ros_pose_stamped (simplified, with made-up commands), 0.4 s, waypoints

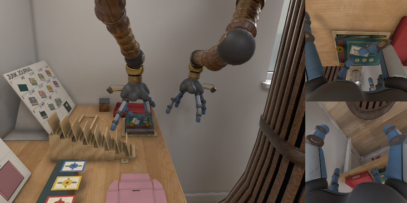R 302 -276 55, 9 6 -99, 84 53 11, 195, tips 0 -110 179, 110 0 179, 0 110 179, -110 0 179. L 534 -88 58, -2 -10 -99, 91 -42 3, 24, tips 0 23 162, 144 0 159, 0 -22 162, -144 0 159. Base. Camera 318 795 434, 15 -94 -30, -98 -18 6
right_pose: {position: {x: 0.3017, y: -0.2759, z: 0.0552}, orientation: {x: 0.484, y: 0.873, z: 0.048, w: 0.026}}
right_gripper: {position: 0.1954}
right_thumb: {thumb_x: 0.0000, thumb_y: -0.1099, thumb_z: 0.1788}
right_index: {index_x: 0.1097, index_y: -0.0002, index_z: 0.1788}
right_middle: {middle_x: 0.0002, middle_y: 0.1099, middle_z: 0.1786}
right_ring: {ring_x: -0.1100, ring_y: 0.0002, ring_z: 0.1787}
left_pose: {position: {x: 0.5335, y: -0.0875, z: 0.0583}, orientation: {x: 0.842, y: 0.537, z: -0.037, w: 0.039}}
left_gripper: {position: 0.0244}
left_thumb: {thumb_x: 0.0000, thumb_y: 0.0225, thumb_z: 0.1617}
left_index: {index_x: 0.1437, index_y: -0.0001, index_z: 0.1591}
left_middle: {middle_x: -0.0003, middle_y: -0.0215, middle_z: 0.1616}
left_ring: {ring_x: -0.1444, ring_y: 0.0000, ring_z: 0.1590}
base: {forward: 0.0000, left: 0.0000, turn_left: 0.000}

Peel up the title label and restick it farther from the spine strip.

right_pose: {position: {x: 0.3018, y: -0.2762, z: 0.0548}, orientation: {x: 0.484, y: 0.873, z: 0.047, w: 0.025}}
right_thumb: {thumb_x: 0.0000, thumb_y: -0.1098, thumb_z: 0.1789}
right_index: {index_x: 0.1104, index_y: -0.0001, index_z: 0.1791}
right_middle: {middle_x: 0.0000, middle_y: 0.1101, middle_z: 0.1785}
right_ring: {ring_x: -0.1104, ring_y: 0.0001, ring_z: 0.1787}
left_pose: {position: {x: 0.5290, y: -0.0858, z: 0.0589}, orientation: {x: 0.914, y: 0.404, z: -0.022, w: 0.035}}
left_gripper: {position: 0.0277}
left_thumb: {thumb_x: 0.0000, thumb_y: 0.0237, thumb_z: 0.1625}
left_index: {index_x: 0.1458, index_y: -0.0001, index_z: 0.1567}
left_middle: {middle_x: -0.0003, middle_y: -0.0238, middle_z: 0.1630}
left_ring: {ring_x: -0.1457, ring_y: 0.0000, ring_z: 0.1578}
base: {forward: 0.0000, left: 0.0001, turn_left: 0.000}
